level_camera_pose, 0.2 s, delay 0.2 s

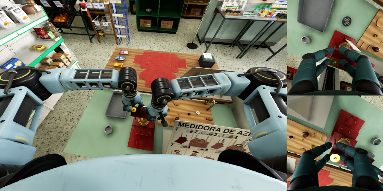R 60 479 186, 0 100 -1, -97 0 -26, 9, tips 18 -15 129, 19 10 128, -19 19 131, -19 -20 131. L -58 478 239, 0 100 0, 97 0 26, 9, tips 19 15 129, 19 -10 128, -19 -20 131, -19 19 131. Base. Camera 729, 0 84 55, 100 0 0
R515620296500600499403500474009t500500500i500500500m500500500r500500500 L485620310500600500597500526009t500500500i500500500m500500500r500500500 B500500500

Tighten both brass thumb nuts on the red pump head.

R518620299500600500448500415035t500489502i500516503m500506500r500494500 L482620308500600500552500585035t500510502i500485504m500494500r500507500
